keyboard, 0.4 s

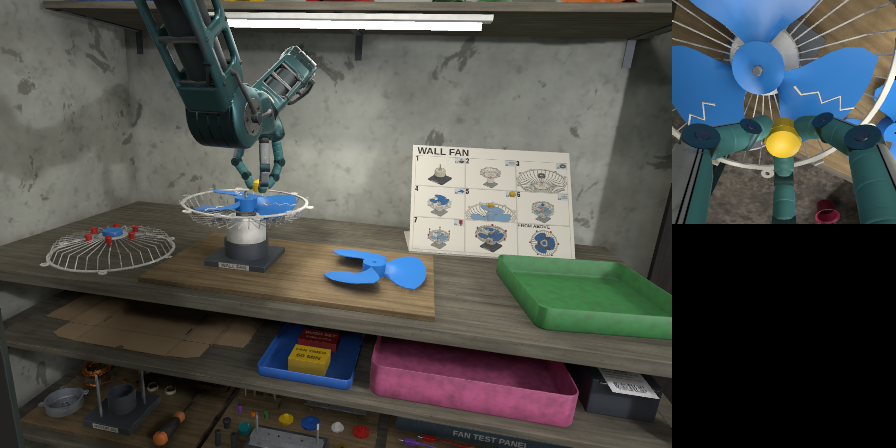R -151 172 903, 0 100 1, 98 1 -20, 24, tips 0 -20 152, 16 9 151, -19 11 153. Base. Camera 370, 1 27 96, 100 -5 0

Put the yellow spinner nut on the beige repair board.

> d47 f2 s52 e16 x15 index 2 1 1 middle -2 1 1
